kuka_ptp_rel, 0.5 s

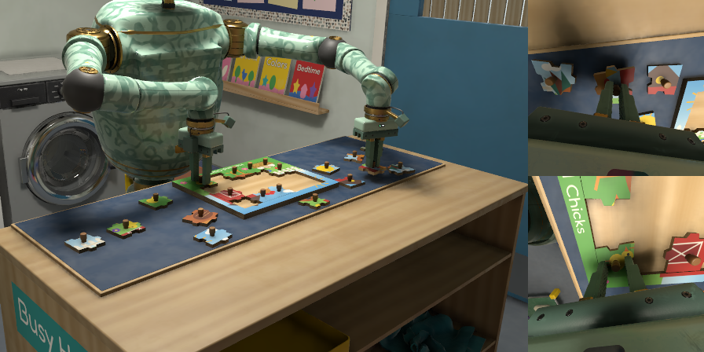R joints 94 36 -99 125 -132 99 -37, 379 -116 37, -1 0 -100, 99 13 -1, 29. L joints 96 37 -94 68 -121 98 -18, 612 284 53, 0 0 -100, -33 -94 0, 11. Torso joints 265. Base. Camera 1514 -1017 560, -67 66 -34, 70 72 3

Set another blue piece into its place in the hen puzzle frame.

R: PTP_REL {A1 4.05, A2 1.88, A3 2.40, A4 1.55, A5 4.14, A6 2.68, A7 -2.31}
L: PTP_REL {A1 2.09, A2 -2.21, A3 1.61, A4 8.78, A5 -2.32, A6 4.60, A7 8.82}
L: GRIP(0.4)
